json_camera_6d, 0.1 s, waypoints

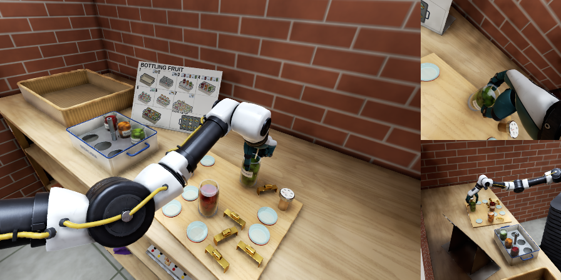R 132 68 650, -4 83 56, 56 -45 70, 48, tips 15 15 124, 24 79 125, 7 78 125, -10 41 58, -21 40 53. Base. Camera 525, 4 -83 -56
{"arm": {"position": [0.132, 0.068, 0.650], "rotation": [-0.830, -0.339, 0.443, 0.557, -0.448, 0.699], "gripper": 0.048, "thumb": [0.015, 0.015, 0.124], "index": [0.024, 0.079, 0.125], "middle": [0.007, 0.078, 0.125], "ring": [-0.010, 0.041, 0.058], "little": [-0.021, 0.040, 0.053]}, "base": [0.000, 0.000, 0.000]}

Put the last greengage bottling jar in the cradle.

{"arm": {"position": [0.086, 0.020, 0.634], "rotation": [-0.890, -0.286, 0.355, 0.454, -0.485, 0.748], "gripper": 0.034, "thumb": [0.017, 0.038, 0.120], "index": [0.023, 0.066, 0.123], "middle": [0.006, 0.066, 0.122], "ring": [-0.010, 0.041, 0.057], "little": [-0.021, 0.041, 0.051]}, "base": [0.000, 0.000, 0.000]}
